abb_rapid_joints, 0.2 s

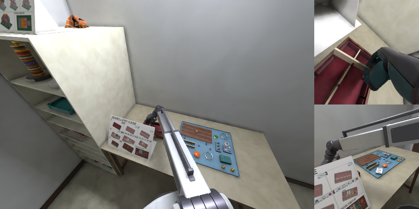R joints 3 77 240 30 -64 -72, 786 51 68, -5 -9 -99, 52 85 -10, 0, tips 17 39 104, 20 53 103, 7 33 70, -8 29 64, -17 31 56. Torso joints 703. Base. Camera 38 152 934, 76 -17 -63, -22 -98 0
MoveAbsJ [2.7,76.8,240.5,30.2,-63.6,-71.6], vmax, fine, tool0;
g_MoveTo 0.0;
Set_thumb [17.2,39.2,103.5];
Set_index [19.8,52.9,102.5];
Set_middle [6.8,32.6,69.7];
Set_ring [-8.2,28.7,64.1];
Set_little [-17.2,30.6,56.1];
Set_torso [703.1];
Set_base [0.0,0.0,0.0];

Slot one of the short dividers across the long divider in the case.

MoveAbsJ [3.1,76.5,233.4,31.4,-61.6,-71.2], vmax, fine, tool0;
Set_thumb [20.2,56.6,91.0];
Set_index [22.7,39.8,92.5];
Set_middle [6.7,32.2,70.3];
Set_ring [-7.8,28.2,63.6];
Set_little [-16.6,30.6,56.7];
Set_base [0.0,0.1,0.0];
